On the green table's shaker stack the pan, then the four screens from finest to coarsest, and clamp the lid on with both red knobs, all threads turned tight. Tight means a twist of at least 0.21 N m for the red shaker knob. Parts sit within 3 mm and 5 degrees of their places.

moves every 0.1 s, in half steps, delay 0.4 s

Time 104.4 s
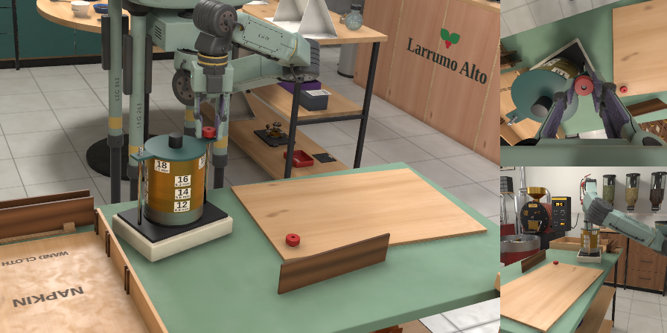C525 R490642597500600500599500510029e542618661

hold
hold
R500500500500480500512
R500500500500456500500
R500500500500432500500e498472520
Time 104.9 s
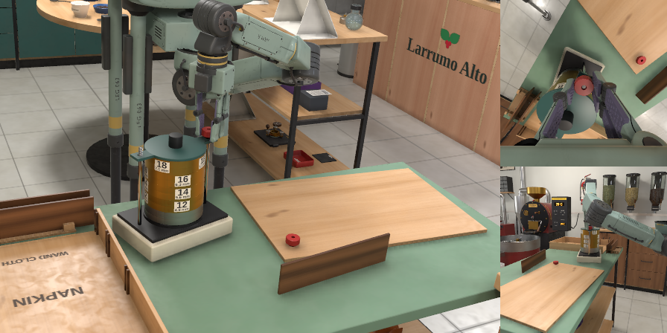C525 R490642597500600500591500458029e542620660

R500498500499412501500
R501498501500400500500
R500500500500400500500
R500500500499400501500e497478516
R500500500499400501500e499488510
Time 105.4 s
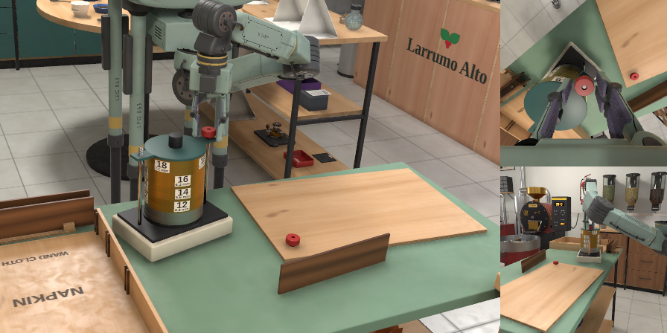C525 R490643597500600500600500497041e542616662

R500500500500400500500e499496501
R500500500500400500500e499496501
R500500500500398500500e501504499
R500500500500400500500e501504499
R500500500501396501500e501504499
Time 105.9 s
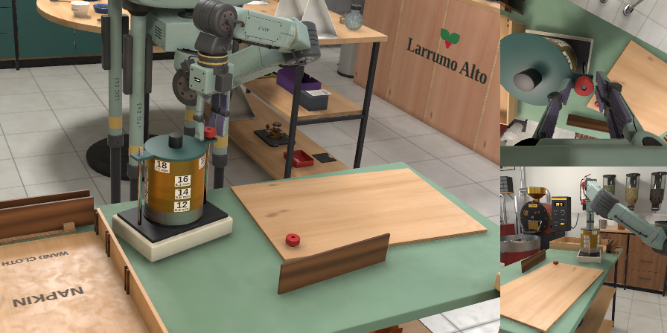C525 R490642597500600500560500580041e541609667

R500500500500398500500e499496504
R500500500500398500500e500498503
R500500500500398500500e501504499
R500500500500398500500e501502501
R500500500500400500500e501504499
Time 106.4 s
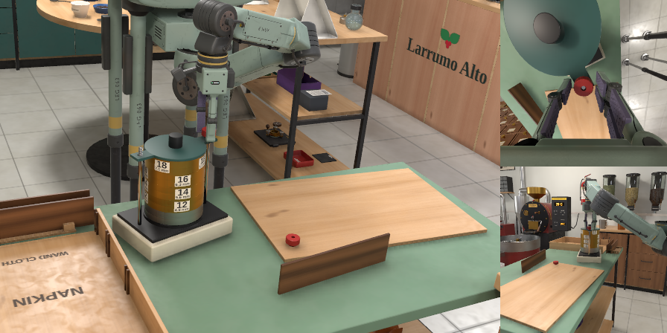C525 R490642597500600500468500595041e541609666

R500500500500398500500e500496503
R500500500500398500500e501500501
R500500500500398500500e501500501
R500500500500398500500e501504499
R500500500500398500500e501504499
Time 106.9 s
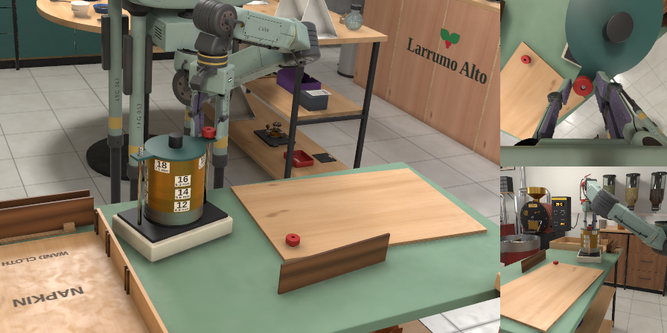C525 R490642597500600500404500527041e541609666

R500500500500398500500e499498501
R500500500500398500500e499498501
R500500500500396500500e499496501
R500500500500400500500e501504499
R500500500500404500500e500496503
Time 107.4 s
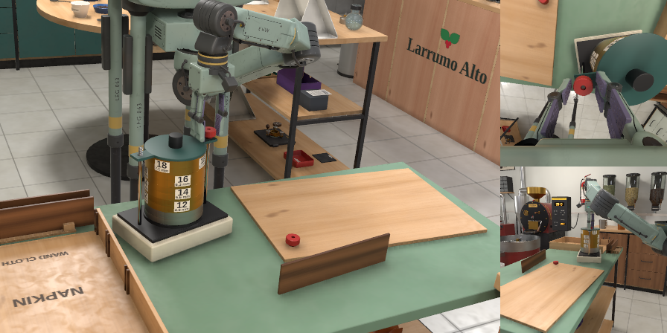C525 R490642597500600500423500437041e541610666

R500500500500420500500
R500500500500448500460e499494504
R500500500500474500460
R500500500500498500460
R500500500500520500500
